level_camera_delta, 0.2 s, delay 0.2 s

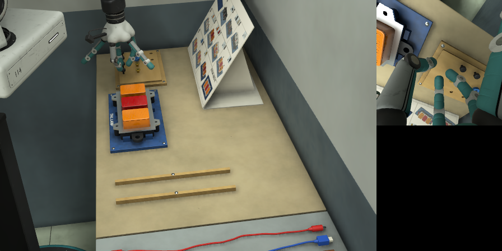R -237 814 1548, 4 100 -4, 30 3 95, 25, tips 0 -21 147, 117 -38 125, 12 16 147, -12 16 147, -117 -38 125. Base. Camera 901, -2 57 82, 100 3 0

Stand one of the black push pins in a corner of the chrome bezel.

R490524561501469498499t500500500i501499499m500500500r500500500l499499499 B500500500
